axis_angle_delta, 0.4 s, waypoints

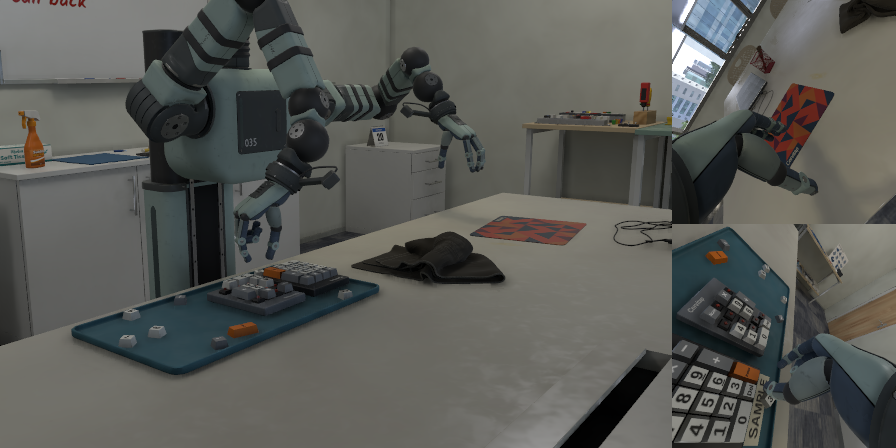R 378 -272 51, 0 0 -100, -39 -92 0, 14, tips 13 21 105, 12 58 105, 5 37 62, -8 34 55. L 377 379 127, 1 0 -100, -100 8 -1, 77, tips 12 6 104, 17 -82 106, 4 -85 105, -11 -85 102. Base. Camera 1171 -1070 334, -61 77 -20, 78 62 -1

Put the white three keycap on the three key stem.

right position: -1.9 2.2 -0.3; rotation: -0.02 0.00 -1.00 10.1; gripper: 1.4; thumb: 0.0 -0.1 0.0; index: 0.0 0.0 0.0; middle: 0.0 0.0 0.0; ring: 0.0 0.0 0.0
left position: 0.0 -0.1 0.0; rotation: 0.97 -0.10 -0.21 0.1; gripper: 7.7; thumb: 0.0 0.0 0.0; index: 0.0 -0.3 -0.1; middle: 0.0 0.0 0.0; ring: -0.1 0.0 0.0
base: 0.0 0.0 0.0
